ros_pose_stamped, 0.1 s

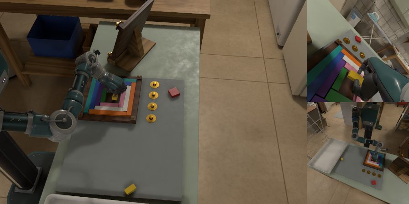R 466 240 67, 1 -13 -99, 100 2 1, 9, tips 18 30 107, 18 62 109, 6 45 63, -10 43 56, -22 42 51. Base. Camera 736 -572 1144, -7 59 -81, 99 11 -1
pose: {position: {x: 0.4660, y: 0.2403, z: 0.0667}, orientation: {x: 0.700, y: 0.711, z: -0.042, w: 0.049}}
gripper: {position: 0.0085}
thumb: {thumb_x: 0.0177, thumb_y: 0.0300, thumb_z: 0.1070}
index: {index_x: 0.0177, index_y: 0.0618, index_z: 0.1088}
middle: {middle_x: 0.0064, middle_y: 0.0453, middle_z: 0.0627}
ring: {ring_x: -0.0100, ring_y: 0.0430, ring_z: 0.0558}
little: {little_x: -0.0218, little_y: 0.0416, little_z: 0.0507}
base: {forward: 0.0000, left: 0.0000, turn_left: 0.000}

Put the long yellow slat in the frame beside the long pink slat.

pose: {position: {x: 0.4657, y: 0.2401, z: 0.0669}, orientation: {x: 0.700, y: 0.711, z: -0.042, w: 0.049}}
gripper: {position: 0.0000}
thumb: {thumb_x: 0.0180, thumb_y: 0.0360, thumb_z: 0.1032}
index: {index_x: 0.0193, index_y: 0.0523, index_z: 0.1034}
middle: {middle_x: 0.0063, middle_y: 0.0446, middle_z: 0.0625}
ring: {ring_x: -0.0103, ring_y: 0.0425, ring_z: 0.0560}
little: {little_x: -0.0214, little_y: 0.0417, little_z: 0.0507}
base: {forward: -0.0001, left: 0.0001, turn_left: 0.000}
